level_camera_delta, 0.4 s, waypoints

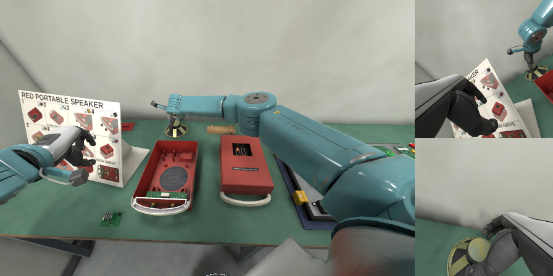R -164 430 579, -40 91 15, 34 0 94, 70, tips 15 4 124, 21 90 125, 4 90 125. L -316 289 254, -11 91 40, 26 42 -87, 23, tips 15 -20 124, 15 -73 125, 6 -43 74. Base. Head -29 43. Camera 484, 0 68 73, 100 0 0

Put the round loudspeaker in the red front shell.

R500510500500500500499t500500500i500500500m500500500 L500500500500500500499t500500500i499500500m500500500 B500500500
